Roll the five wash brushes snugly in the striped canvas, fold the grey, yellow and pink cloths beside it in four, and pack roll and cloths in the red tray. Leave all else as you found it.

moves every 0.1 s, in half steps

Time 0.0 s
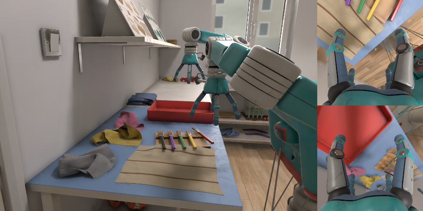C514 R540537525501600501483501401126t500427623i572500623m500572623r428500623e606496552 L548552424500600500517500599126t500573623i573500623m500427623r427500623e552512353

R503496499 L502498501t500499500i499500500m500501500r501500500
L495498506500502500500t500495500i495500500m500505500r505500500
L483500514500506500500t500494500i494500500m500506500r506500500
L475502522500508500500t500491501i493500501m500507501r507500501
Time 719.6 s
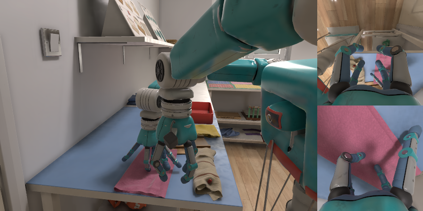C514 R497591411500600500478500402033t500477623i592500612m500523623r409500613e539517467 L511562355500600500418500442043t500529623i528500623m500472623r472500623e541485294

Rt500509497i501500499m500487495r498500498
Rt500512495i498500502m500483493r503500502
Rt500511495i496500503m500485493r506500505
Ri496500503m500490495r505500504
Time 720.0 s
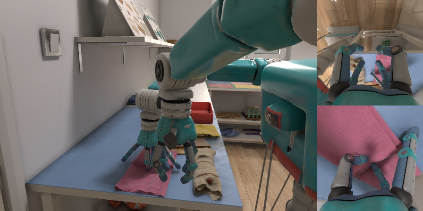C514 R497592411500600500478500402008t500488619i590500614m500509617r409500613e539517467 L511562355500600500418500442043t500529623i528500623m500472623r472500623e541485294

Rt500502500i496500503m500497500r505500504
Ri496500503m500500502r505500504
Rt500499502m500502503
Rt500502500i498500501m500498500
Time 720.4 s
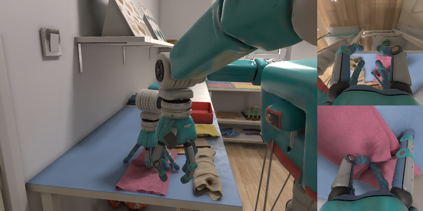C514 R497592411500600500478500402004t500490619i585500617m500507618r414500617e539517467 L511562355500600500418500442043t500529623i528500623m500472623r472500623e541485294

Rt500502501m500499501
Rt500501501m500500501
Rt500499502i503500498m500502502r498500498
Rt500501500i505500497m500499500r497500498
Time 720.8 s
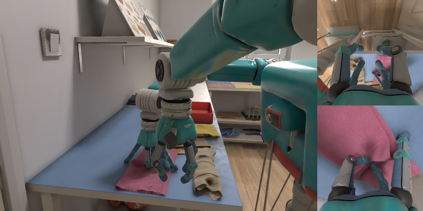C514 R497591411500600500478500402003t500491620i581500620m500507619r416500618e539517467 L511562355500600500418500442043t500529623i528500623m500472623r472500623e541485294

Rt500501500
Rt500505498i505500497m500492496
Rt500510494m500485490
Rt500515491i501500499m500479485
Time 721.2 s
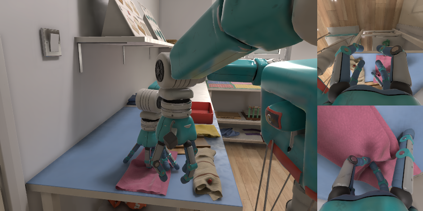C514 R497591411500600500478500402000t500492620i586500617m500506619r414500617e539517467 L511562355500600500418500442043t500529623i528500623m500472623r472500623e541485294

Rt500515490i499500500m500478484r501500500
R501500498
Rt500515490m500478483r501500501
hold
R502502501i503500498
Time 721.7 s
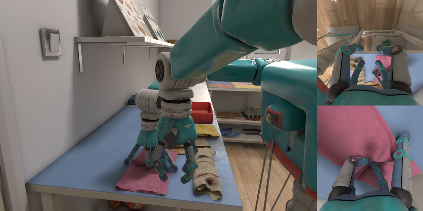C514 R497591410500600500478500402000t500493620i581500620m500506620r417500619e539517467 L511562355500600500418500442043t500529623i528500623m500472623r472500623e541485294

hold
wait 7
R502494501
R502484501500502500500
R503478499
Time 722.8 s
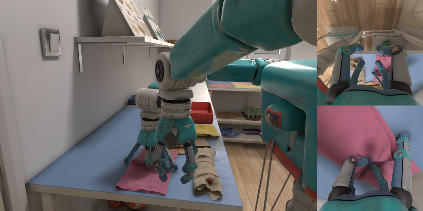C514 R497590411500600500478500403000t500493620i582500620m500506620r416500618e539517467 L511562355500600500418500442043t500529623i528500623m500472623r472500623e541485294

R503476499
R503476499
R502476501m500477483
R502476501
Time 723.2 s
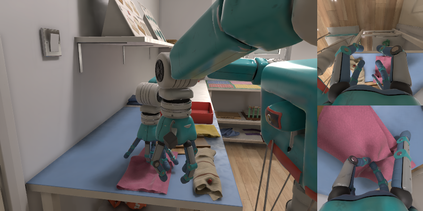C514 R497586410500600500478500403000t500493620i582500620m500506620r416500618e539514468 L511562355500600500418500442043t500529623i528500623m500472623r472500623e541485294

R502476501
R503478499t500516489m500477482
R503478499
R503476499
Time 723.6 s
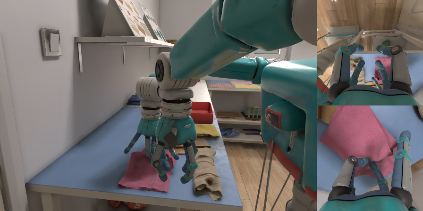C514 R497582410500600500477500403000t500493620i582500619m500506620r416500618e539512468 L511562355500600500418500442043t500529623i528500623m500472623r472500623e541485294

R503476499
R502478501
R502478501e501486498
R503476499e503484499
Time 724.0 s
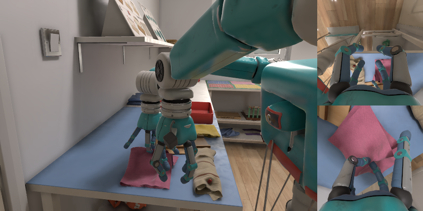C514 R497577411500600500477500403000t500493620i582500619m500506620r416500618e539510468 L511562355500600500418500442043t500529623i528500623m500472623r472500623e541485294

R503476499e503486499
R502478501
R500478500
R503476499
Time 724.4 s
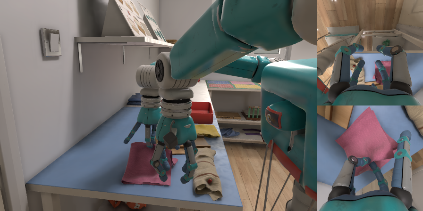C514 R497573410500600500477500403000t500493620i582500619m500506620r416500618e540507468 L511562355500600500418500442043t500529623i528500623m500472623r472500623e541485294

R503476499
R503478499
R503478499
R502476501
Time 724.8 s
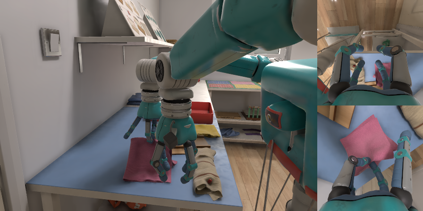C514 R497569410500600500477500403000t500493620i582500619m500506620r416500618e540505468 L511562355500600500418500442043t500529623i528500623m500472623r472500623e541485294

R502478501
R502486501
hold
R503496499
hold
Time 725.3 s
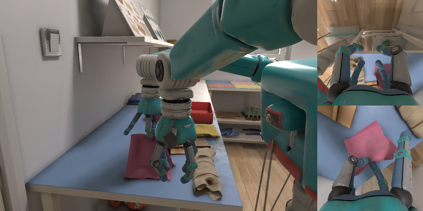C514 R497566410500600500477500403000t500493620i583500619m500506620r416500618e541504469 L511562355500600500418500442043t500529623i528500623m500472623r472500623e541485294

hold
R500498500
hold
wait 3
R504488500
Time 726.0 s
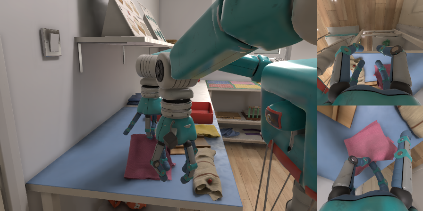C514 R497566410500600500477500403000t500493620i583500619m500506620r416500618e541504468 L511562355500600500418500442043t500529623i528500623m500472623r472500623e541485294

R506478501500498500500
R507474503
R507476503500498500500
R507476503
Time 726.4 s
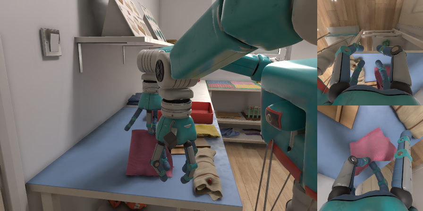C514 R498562411500600500478500402000t500493620i583500619m500506620r416500618e541502470 L511562355500600500418500442043t500529623i528500623m500472623r472500623e541485294

R509476504500498500500
R510476507500498500500e506484511
R511478509500498500500e506482511
R512482512500498500500
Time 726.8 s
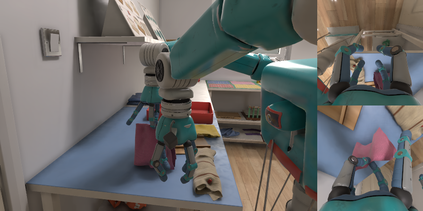C514 R500558412500600500480500402000t500493620i583500619m500506620r416500618e542498472 L511562355500600500418500442043t500529623i528500623m500472623r472500623e541485294

R511484514
R512486516500498500500
R512492516
R512498518500498500500
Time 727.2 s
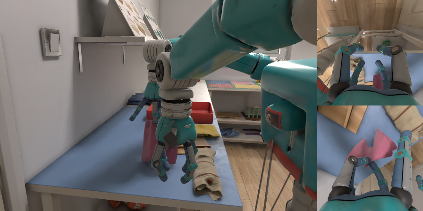C514 R502556416500600500481500402000t500493620i583500619m500506620r416500618e543496476 L511562355500600500418500442043t500529623i528500623m500472623r472500623e541485294

R511504520
R511506520500498500500
R509506519
R507508518500498500500
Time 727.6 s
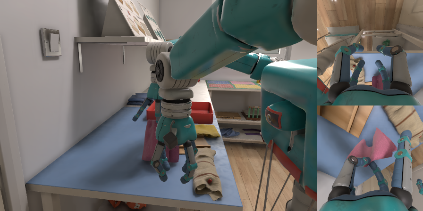C514 R504557420500600500482500402000t500493620i583500619m500506620r416500618e544497481 L511562355500600500418500442043t500529623i528500623m500472623r472500623e541485294

R507508518
R508510517
R508508517
R508510517
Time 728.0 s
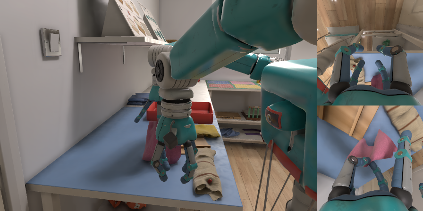C514 R505560424500600500483500401000t500493620i583500619m500506620r416500618e544498485 L511562355500600500418500442043t500529623i528500623m500472623r472500623e541485294

R507510518
R505512518e504500515
R506512516
R506510516
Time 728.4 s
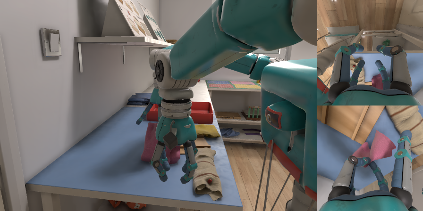C514 R506563427500600500483500401000t500493620i583500619m500506620r416500618e545498488 L511562355500600500418500442043t500529623i528500623m500472623r472500623e541485294

R508510517
R508510517
R506510516
R505510518
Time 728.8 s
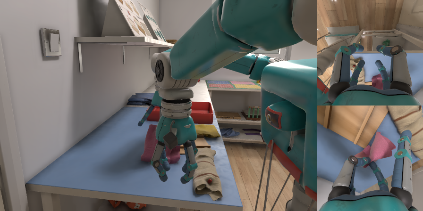C514 R507566431500600500483500401000t500493620i583500619m500506620r416500618e546499492 L511562355500600500418500442043t500529623i528500623m500472623r472500623e541485294

R505512518
R506512516
R507510514
R505504509
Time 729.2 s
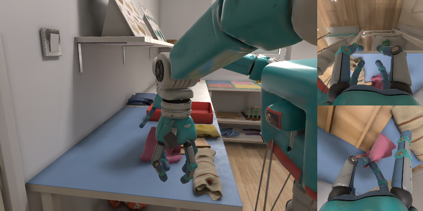C514 R508569434500600500483500401000t500493620i583500619m500506620r416500618e546501495 L511562355500600500418500442043t500529623i528500623m500472623r472500623e541485294

hold
hold
hold
hold
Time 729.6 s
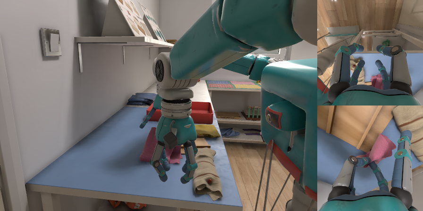C514 R508569435500600500483500401000t500493620i583500619m500506620r416500618e547501495 L511562355500600500418500442043t500529623i528500623m500472623r472500623e541485294

hold
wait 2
R500484496
R496470489499500502500
R496464485500500504500
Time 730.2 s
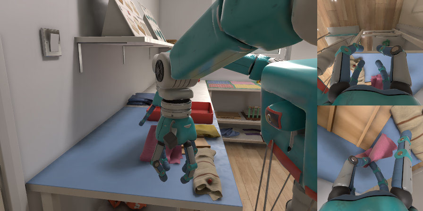C514 R508565433500600500483500401000t500493620i583500619m500506620r416500618e547500495 L511562355500600500418500442043t500529623i528500623m500472623r472500623e541485294

R497464483
R495468482501500503500
R494470480500500504500e500480480
R493470477500500504500
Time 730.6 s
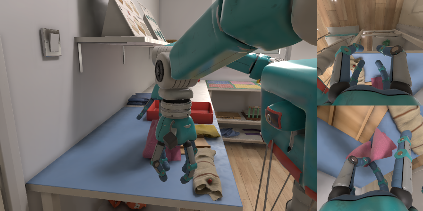C514 R506559429497600500483500401000t500493620i583500619m500506620r416500618e547496491 L511562355500600500418500442043t500529623i528500623m500472623r472500623e541485294

R494472475500500504500
R492476474
R490478474502500505500
R491480470
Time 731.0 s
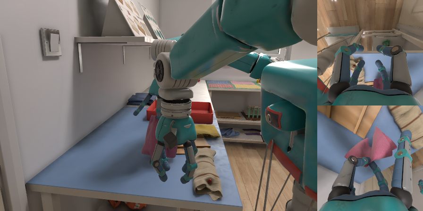C514 R504555424494600501483500401000t500493620i583500619m500506620r416500618e546494486 L511562355500600500418500442043t500529623i528500623m500472623r472500623e541485294

R490482469500500504500
R490486469500500504500
R490488469
R491490465501500503500
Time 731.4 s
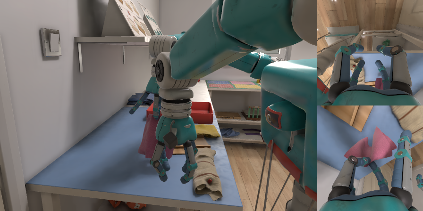C514 R501552417492600501483500401000t500493620i583500619m500506620r416500618e545493479 L511562355500600500418500442043t500529623i528500623m500472623r472500623e541485294

R491492465
R490494467
R490496467
R491496465
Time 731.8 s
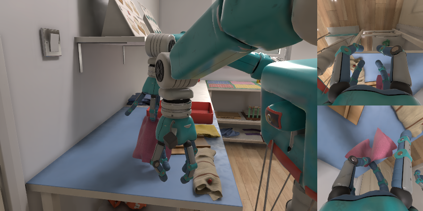C514 R499552410491600502483500401000t500493620i583500619m500506620r416500618e543494471 L511562355500600500418500442043t500529623i528500623m500472623r472500623e541485294

R493498466e497502462
R493500466e501500463
R491500465
R491500465
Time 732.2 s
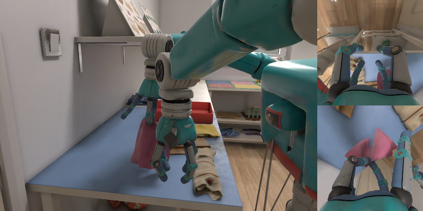C514 R497552402491600502483500401000t500493620i583500619m500506620r416500618e543495463 L511562355500600500418500442043t500529623i528500623m500472623r472500623e541485294

R492500468
R497498481
hold
L502498501
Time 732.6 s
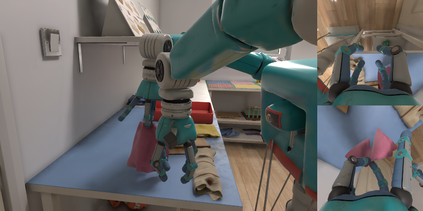C514 R496552399491600502483500401000t500493620i583500619m500506620r416500618e543497458 L511562355500600500418500442043t500529623i528500623m500472623r472500623e541485294

R500498500
hold
hold
hold
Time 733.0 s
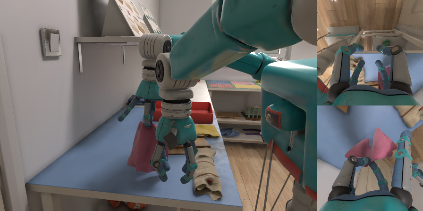C514 R496553399491600502483500401000t500493620i583500619m500506620r416500618e543497458 L511562355500600500418500442043t500529623i528500623m500472623r472500623e541485294

hold
hold
hold
hold
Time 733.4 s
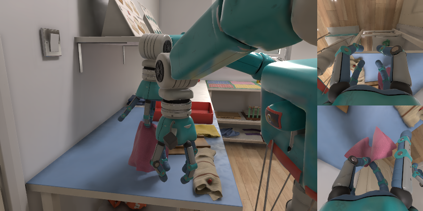C514 R496553399491600502483500401000t500493620i583500619m500506620r416500618e543497458 L511562355500600500418500442043t500529623i528500623m500472623r472500623e541485294

hold
hold
hold
hold
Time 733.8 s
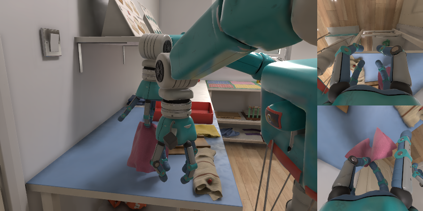C514 R496553399491600502483500401000t500493620i583500619m500506620r416500618e543497458 L511562355500600500418500442043t500529623i528500623m500472623r472500623e541485294

hold
hold
hold
hold
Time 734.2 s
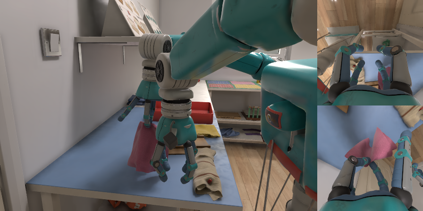C514 R496553399491600502483500401000t500493620i583500619m500506620r416500618e543497458 L511562355500600500418500442043t500529623i528500623m500472623r472500623e541485294

hold
hold
hold
hold
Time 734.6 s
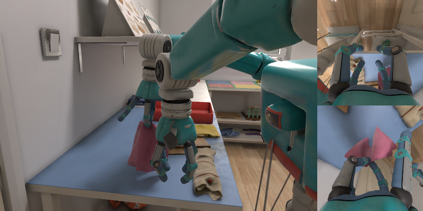C514 R496553399491600502483500401000t500493620i583500619m500506620r416500618e543497458 L511562355500600500418500442043t500529623i528500623m500472623r472500623e541485294

hold
hold
hold
hold
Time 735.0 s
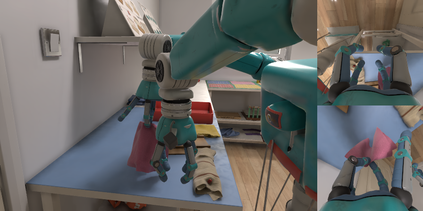C514 R496553399491600502483500401000t500493620i583500619m500506620r416500618e543497458 L511562355500600500418500442043t500529623i528500623m500472623r472500623e541485294

hold
hold
hold
hold
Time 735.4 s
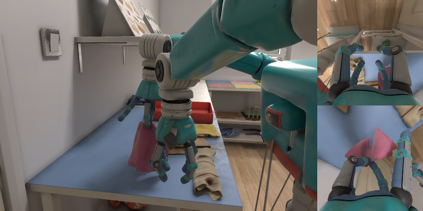C514 R496553399491600502483500401000t500493620i583500619m500506620r416500618e543497458 L511562355500600500418500442043t500529623i528500623m500472623r472500623e541485294

hold
hold
hold
hold
hold
